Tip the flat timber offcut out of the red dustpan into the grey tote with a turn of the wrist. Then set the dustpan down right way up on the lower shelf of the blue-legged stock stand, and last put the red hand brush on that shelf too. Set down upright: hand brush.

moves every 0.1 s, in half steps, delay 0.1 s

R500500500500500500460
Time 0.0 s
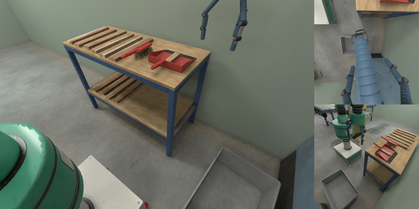C545 R560553385501600500489501599128e458428326

R494502506503500499460
R484504516506502495460
R467510531510504488500
R449520549514506481460
R435528559517506480460
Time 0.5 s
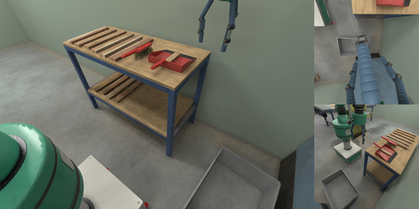C545 R555555390507600505491496600091e454426325

R428532563519506479474
R422536561521506481500
R419536558519506485500
R422538555519506487500
R420542554520506490500
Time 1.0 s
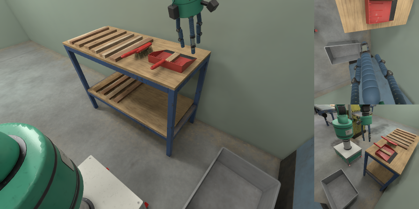C545 R535565406524595520496480598062e438421325

R417542551521506492500
R417544549518506495500
R416546547518504497500
R417548545520504498500
R418548539519504500500
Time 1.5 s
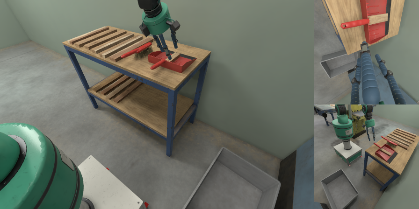C545 R514576419532589533499466594062e429421327

R420544535516504501500
R434536529514502502500
R451526522510502503500
R472516514
R485506508502500501500
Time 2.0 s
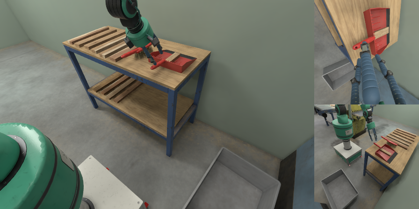C545 R496587427532584543503453588062e426424332

hold
hold
hold
hold
R504512508
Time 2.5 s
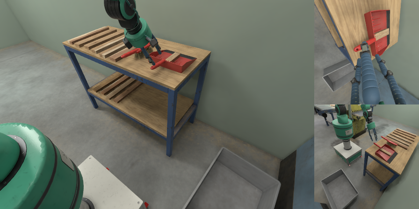C545 R495587428532584544503453588062e425424332

R510526516
R516542524
R520550529
R520550529
R516542522
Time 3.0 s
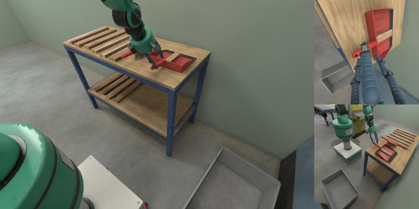C545 R499597434532584544503453588062e431430340

R513534519
R513534519
R512530516
R509524511
R506512506
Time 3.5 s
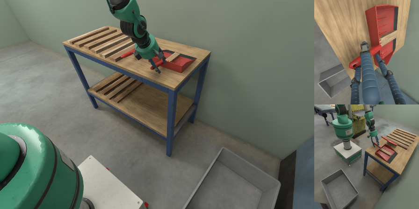C545 R502606438532584544503453588062e437437349

hold
hold
hold
R500500500500500500460
R500500500500500500460
R500500500500500500460
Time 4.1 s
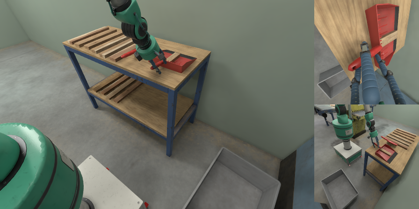C545 R503608439532584544503453588061e438439350

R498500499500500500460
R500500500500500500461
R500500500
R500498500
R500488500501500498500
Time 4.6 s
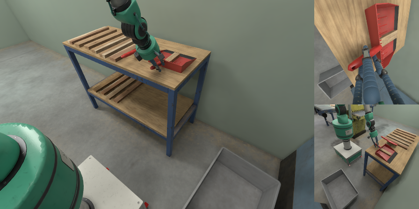C545 R503608439532584544503453588033e438439350

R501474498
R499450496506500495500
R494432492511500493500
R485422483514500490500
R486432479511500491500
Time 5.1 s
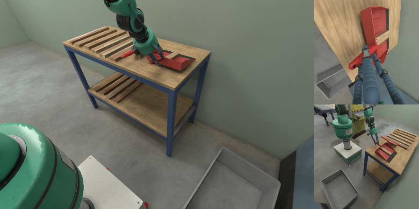C545 R502598438534581547502450586035e434433344

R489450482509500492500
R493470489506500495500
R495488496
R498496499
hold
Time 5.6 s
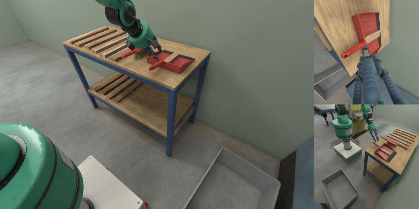C545 R499586434539576552499443582035e427427335

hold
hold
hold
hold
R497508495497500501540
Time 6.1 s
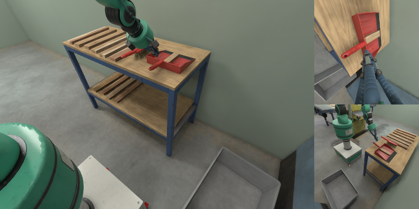C545 R499586435539576552499444583002e427427335

R494518492494500505540
R489532488491500508540
R489540488488500511540
R492544493489500509534
R500542500492500506500
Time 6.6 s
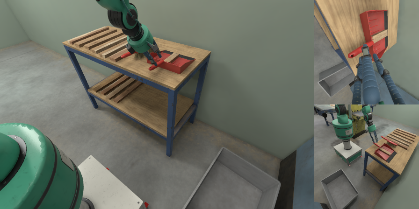C545 R497594432534582547502450586049e429428338

R506536508495500503500
R508534513
R510532516
R512530516
R510526514
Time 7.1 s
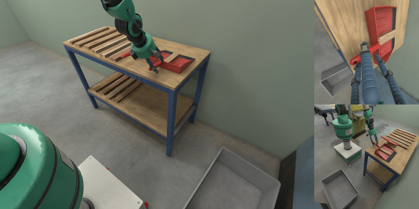C545 R499604435532584544503453588061e434434345

R507520511
R505510506
hold
hold
hold
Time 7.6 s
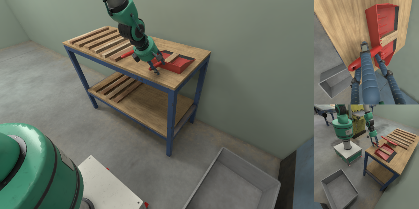C545 R501608437533584544503453588061e437438349

R500500500500500500460
R500500500500500500460
R500500500500500500460
R501498498500500500460
R501498498500500500461
hold
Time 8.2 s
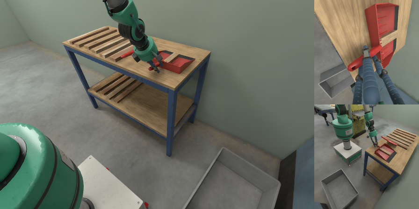C545 R501608437533584544503453588033e437438349

R500496500
R500488500
R501474498503500499500
R499452496506500495500
R494432492511500493500
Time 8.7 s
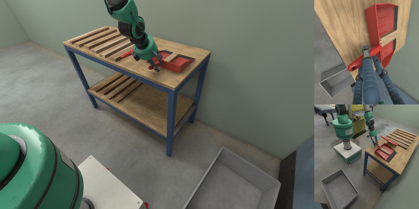C545 R501606437532584544503453588032e436436348

R488420486514500490500
R484426478514500488500
R488444484511500491500
R493468489508500496500
R497486497505500497500
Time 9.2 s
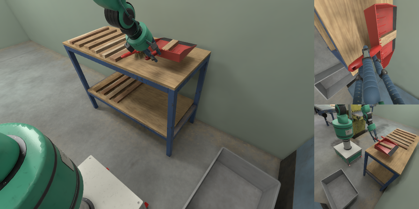C545 R498588433538577551499445583032e426427335

R498494499
hold
hold
R500496500505500497500
hold
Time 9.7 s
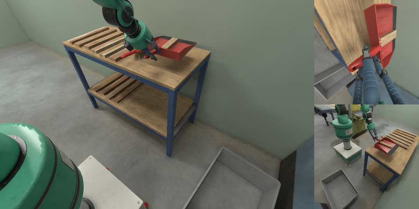C545 R497586432538576552499444583032e426426333

R506498495
R515498492503502497500
R531500482503506497500
R547502471503512497500
R565506460505514497500
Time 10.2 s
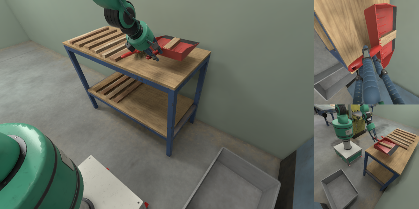C545 R501586430540575552500443582032e427426333

R580506448506516495500
R586506439504518495500
R587506437504520495500
R586508435504520495500
R583508430504520495500
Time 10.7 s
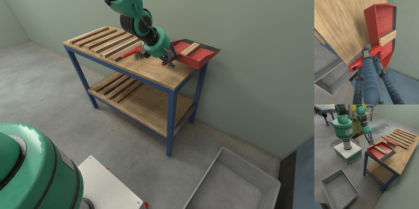C545 R522589416549574547512441580032e435429330

R579510429504520493500
R576516426504518493500
R570526426502518494500
R568534425501518496500
R560548429502516494500
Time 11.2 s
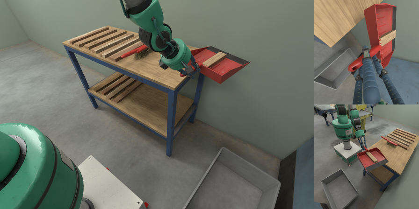C545 R544594396558572539525439575032e446433327

R554558429502516494500
R546566435501514496500
R540574439501514496500
R532582445501512496500
R526588450501510496500
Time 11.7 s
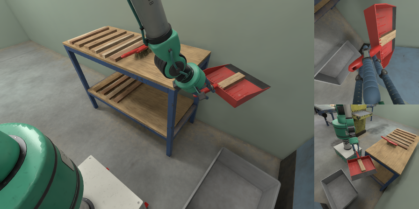C545 R558611378564571531535438571032e462444327

R526592452501510496500
R523592455501508498500
R520592456501508498500
R521590454501510496500
R519592454501510496500
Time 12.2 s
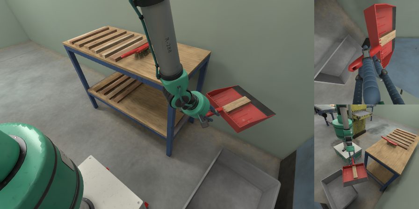C545 R566636365566571525541438567032e479463328

R517592453501508498500
R519592454499508497500
R517590453499508496500
R515592452501508496500
R518592451501510496500
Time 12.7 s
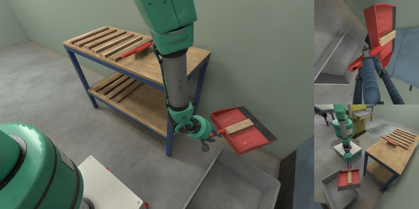C545 R571662352568571519546439564032e493485327

R517592453501510496500
R513590452501508498500
R512590449501508498500
R513592452499508496500
R511592451499508496500
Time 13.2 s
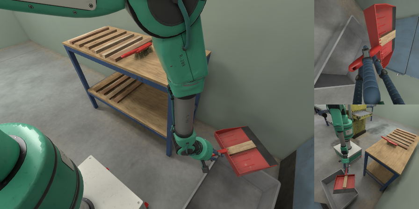C545 R576687339569571514551438560032e503509321

R511590451501508496500e538592485
R511584453501508496500
R506576460501508498500
R505554470
R504536482499504497500
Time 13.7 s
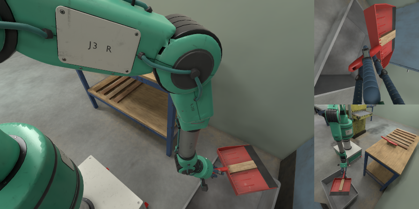C545 R579711326570571509556438555032e512532315

R501516490
hold
R501498498
hold
R500498500499500496500
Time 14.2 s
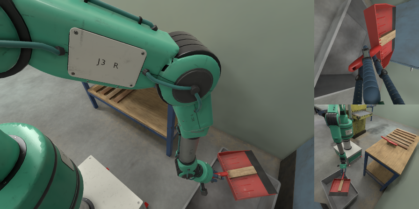C545 R580717323570571507557439555032e512537314

hold
hold
R502496501504504495500
R502496501508508494500
R500498500517514493500
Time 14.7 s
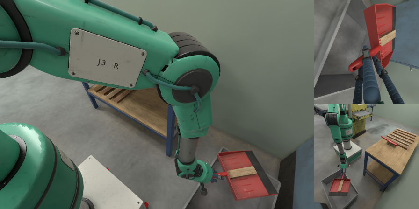C545 R580717323570571506557438554032e512538315

R500496500526522491500
R500496500535528490500
R500496500539532489500
R498498499543534489500
R499496502545532489500
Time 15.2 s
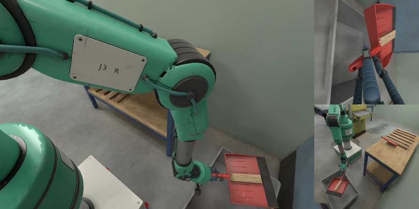C545 R580716323576565507562425521032e511541315

R500498500545530489500
R502496501545532489500
R500496500545532489500
R502494501546528487500
R500498500548526488500
